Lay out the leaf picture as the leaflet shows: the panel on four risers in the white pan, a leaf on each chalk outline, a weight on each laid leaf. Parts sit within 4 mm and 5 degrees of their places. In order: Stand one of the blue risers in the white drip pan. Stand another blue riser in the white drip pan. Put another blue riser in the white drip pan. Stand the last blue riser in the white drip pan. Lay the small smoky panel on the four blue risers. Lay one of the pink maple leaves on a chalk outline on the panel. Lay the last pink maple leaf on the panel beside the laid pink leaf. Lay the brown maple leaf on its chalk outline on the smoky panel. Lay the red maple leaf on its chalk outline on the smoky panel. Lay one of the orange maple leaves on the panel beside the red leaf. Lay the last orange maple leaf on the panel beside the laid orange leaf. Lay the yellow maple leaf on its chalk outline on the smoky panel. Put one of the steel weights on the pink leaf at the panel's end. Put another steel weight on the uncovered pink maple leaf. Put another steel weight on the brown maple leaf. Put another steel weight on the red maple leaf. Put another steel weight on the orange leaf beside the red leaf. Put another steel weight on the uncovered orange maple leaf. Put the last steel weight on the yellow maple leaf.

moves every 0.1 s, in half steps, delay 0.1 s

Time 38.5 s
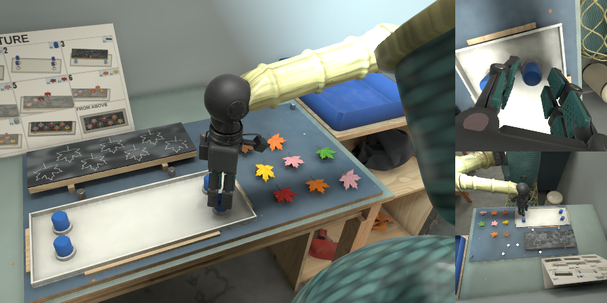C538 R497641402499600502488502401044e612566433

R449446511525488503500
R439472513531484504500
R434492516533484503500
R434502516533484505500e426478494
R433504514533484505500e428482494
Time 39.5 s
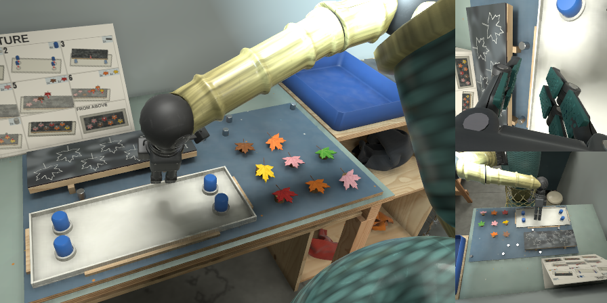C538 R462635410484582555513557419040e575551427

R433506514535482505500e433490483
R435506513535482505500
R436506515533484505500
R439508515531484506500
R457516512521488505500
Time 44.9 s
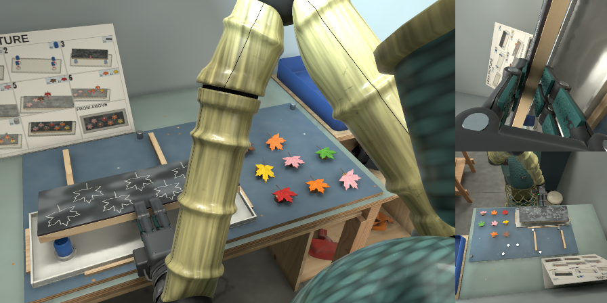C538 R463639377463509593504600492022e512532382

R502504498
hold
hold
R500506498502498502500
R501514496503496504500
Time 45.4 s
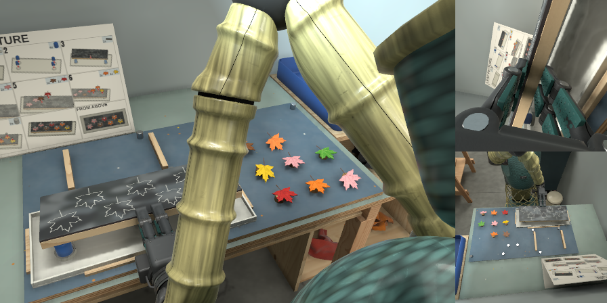C538 R464641377463509593504600492022e511533381

R501520496504496501500
R500524498
R500520500
R500514500500498500510
R500506500500498500506
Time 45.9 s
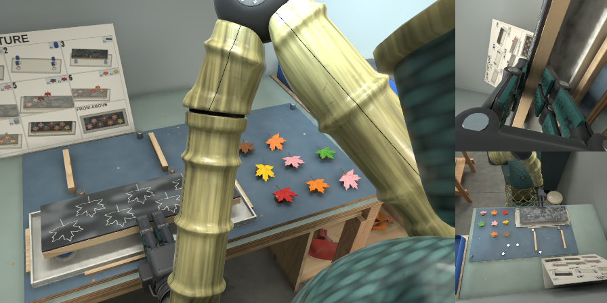C538 R464646376461508592503600493022e506538380

R502502498500500500500
hold
R500500500498500498504
R500498500485500494500
R500498498472500488507e563476548
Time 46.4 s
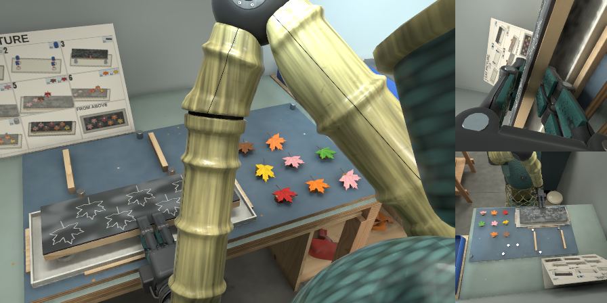C538 R464647376460510591504600491031e509536382

R502500498468500486500
R502500500468500486505
R499496496472500488500
R503496490480498491500
R509486479487498494500e533492516
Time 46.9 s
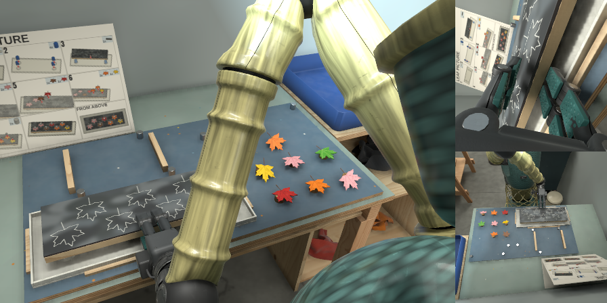C538 R464646376464539585515592464040e526531394

R514480468490500497500
R511486478
R503496493
R498500500
hold
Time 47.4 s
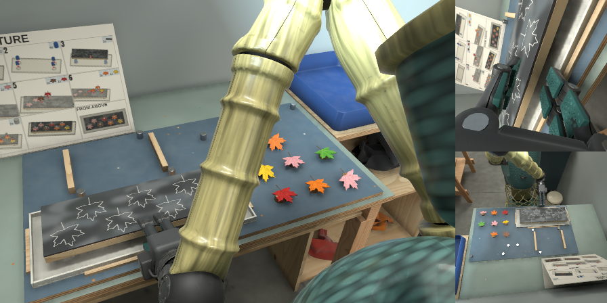C538 R466643371464545582517589459040e529530395

R500496500
R500484500
R502468502
R514446510494508503500e558470512
R525432523491514505525e586470524
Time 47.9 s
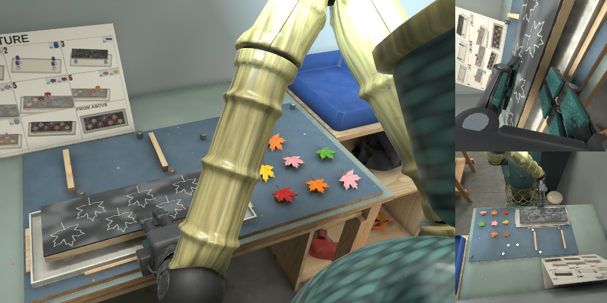C538 R467638371465545582517589458040e536525395

R538448537485522508500e594482535
R547474544481526511500e587500542
R549492546481528511500e579512545
R551502547481530511500e575518546
R553506547479530511500e577522544
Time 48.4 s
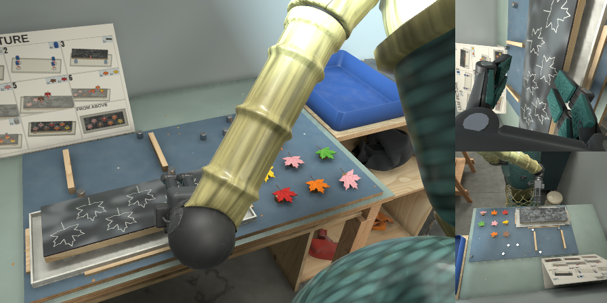C538 R478629382479556580497582442065e560526407

R553508545480530513500e579524541
R553510545482530513500e580528539
R551508545481530511500e586528536
R551506545479530511500e589528532
R551506545479528511500e593530527
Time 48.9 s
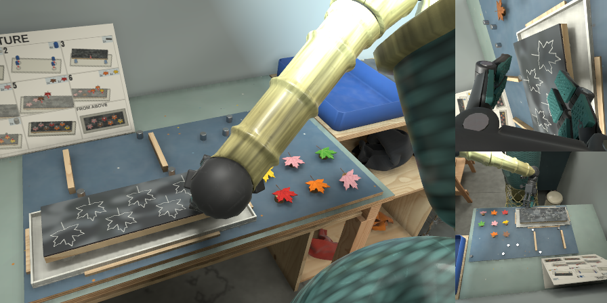C538 R493631395494569572470567432065e584533418

R551506547481528511500e592534525
R549508546481530511500e592536521
R549508546479530511500
R551506545479530511500
R551506545481528511500
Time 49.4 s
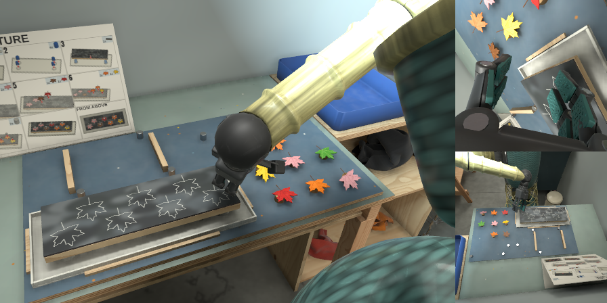C538 R508634409504582557444549433065e610543423

R551506545482528513500
R551506545480530513500e591546499
R551506545479530511500e587548498
R549508546481528511500e582546494
R549508546481528511500
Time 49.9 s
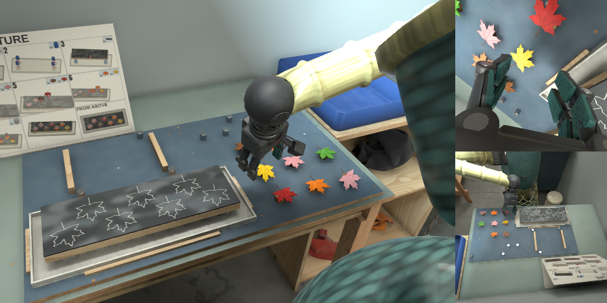C538 R522636421507592538422529444065e635555422

R549506546479528511500
R549506548481530511500
R549506546481530511500
R549506546481528511500
R547512544481528511500
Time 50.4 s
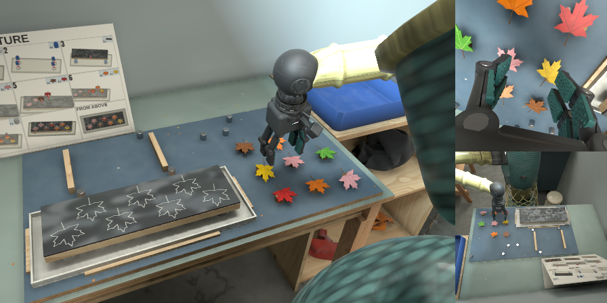C538 R537638434504598518407511464065e655567417

R542522540483526510500
R526528527489516506500
R512528510496506503500e510526501
R502516500
R500504498
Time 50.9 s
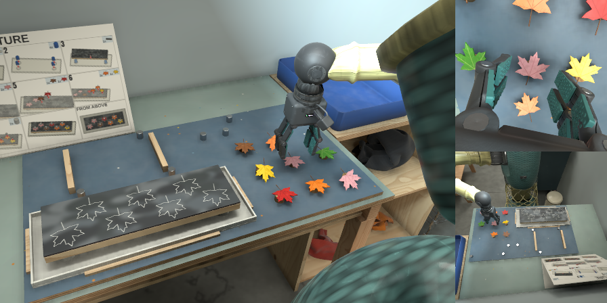C538 R545645442500600507402501479065e662575415

hold
hold
hold
hold
R498506500
R498514502
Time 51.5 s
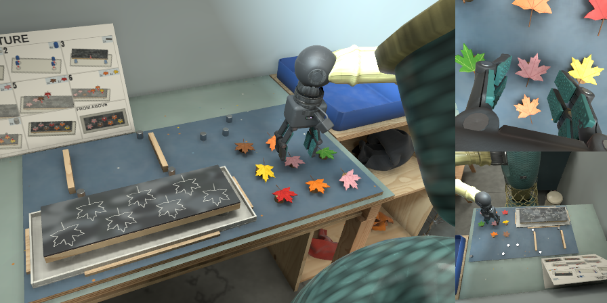C538 R545645442500600508402501479065e662575415

R500524502
R500528502
R500522500498500498500
R500514500
hold
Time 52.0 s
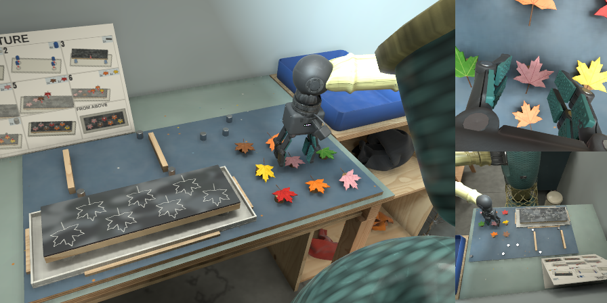C538 R545651442501600507402502479065e661576417

hold
R498498498502500502483
R498500498
R500500498500500500500
hold
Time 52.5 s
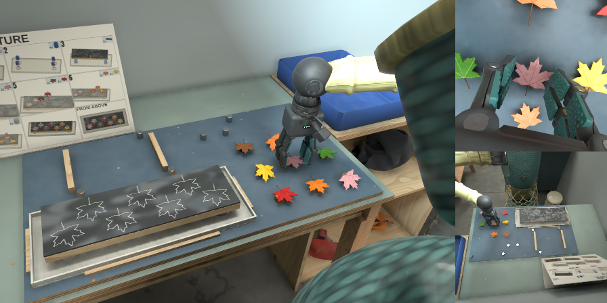C538 R545651442500600507402502479053e662576416

hold
R498500500500500500494
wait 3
R500484498
R495468497
R478448487500498500500
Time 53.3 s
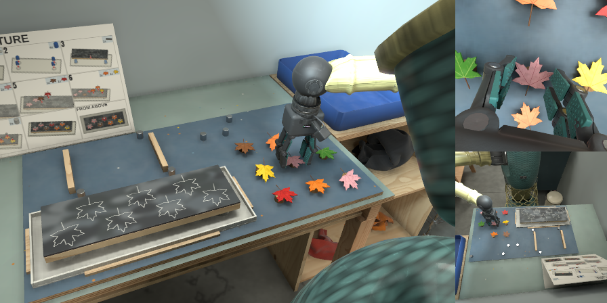C538 R544649442500600507402501479053e662575416

R456438474500496498500
R432454461498494498500
R414480450498492498500
R408494446498492500500e412470535
R407496445498492500500
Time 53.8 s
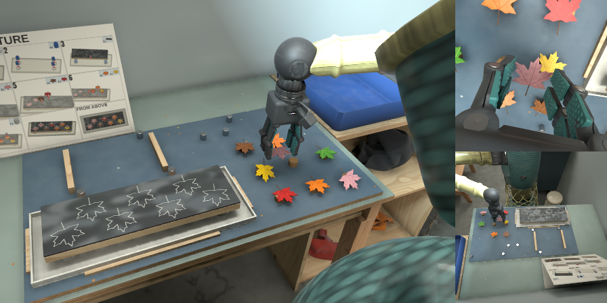C538 R528638432501600507404503474053e644564422

R407498445498490500500
R406498447498490502500
R405498445496492503500
R407498445496492501500
R408498446498492500500
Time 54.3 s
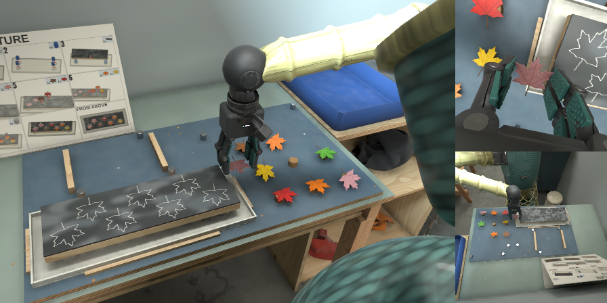C538 R502637417500600505406502466053e616556428

R408498446498492500500
R405498445498492502500e398492508
R405498445498490502500e398496504
R408498446498490500500
R408498446498492500500
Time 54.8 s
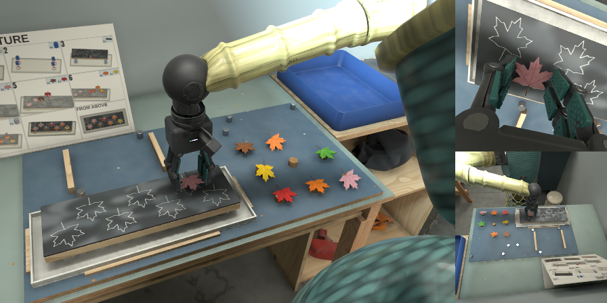C538 R476637402501600503409502458053e586552429

R406498447498492502500
R406498447498492502500
R408498446498492502500
R407498445498492502500
R407496445500492500500
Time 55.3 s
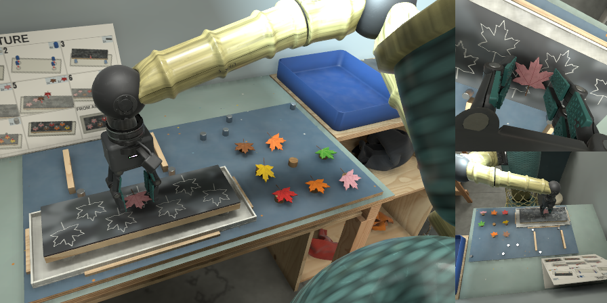C538 R450636387500600501413501451053e557552425

R408498446500492500500
R410498450498492502500
R419500455498492502500
R447510471
R474520486500498502500
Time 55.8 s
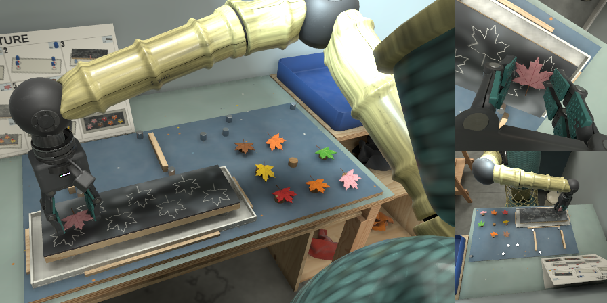C538 R426636373501600500417501444053e534555416

R493514497
R500504500
hold
hold
R502510500
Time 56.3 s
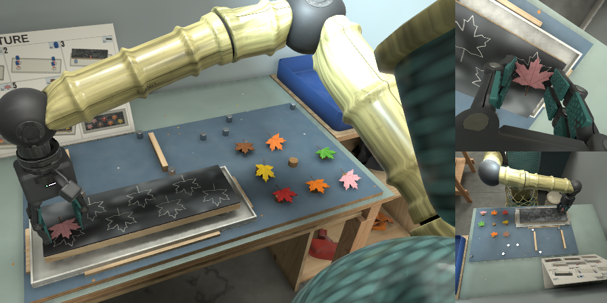C538 R424638372500600500417500444053e533556416

R504516499
R502518500
R500514500502500500510
R500508500
hold
